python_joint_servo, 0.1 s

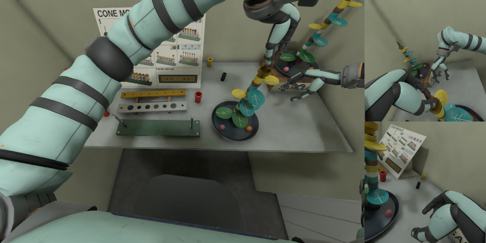R joints 33 54 12 102 120 -110 41, 503 -322 123, -18 38 -91, 90 43 0, 20, tips 12 16 105, 13 62 105, 6 37 62. L joints 100 18 -41 88 103 -98 75, 460 -166 275, -22 -22 -95, -68 73 -1, 3, tips 12 -29 104, 13 -52 105, 5 -37 56. Torso joints 170. Base. Camera 181 6 464, 45 8 -89, 12 -99 -3
right.servo_j([0.575, 0.943, 0.216, 1.785, 2.095, -1.914, 0.712])
right.gripper.move(0.020)
right.move_thumb(0.012, 0.016, 0.105)
right.move_index(0.013, 0.062, 0.105)
right.move_middle(0.006, 0.037, 0.062)
left.servo_j([1.740, 0.315, -0.723, 1.543, 1.789, -1.718, 1.303])
left.gripper.move(0.003)
left.move_thumb(0.012, -0.029, 0.104)
left.move_index(0.013, -0.052, 0.105)
left.move_middle(0.005, -0.037, 0.056)
torso.move(0.170)
base.move(0.000, 0.000, 0.000)

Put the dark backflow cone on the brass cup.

right.move_middle(0.006, 0.037, 0.063)
left.servo_j([1.732, 0.316, -0.725, 1.549, 1.782, -1.714, 1.301])
left.gripper.move(0.000)
left.move_thumb(0.013, -0.034, 0.103)
left.move_index(0.014, -0.047, 0.103)
left.move_middle(0.005, -0.037, 0.057)
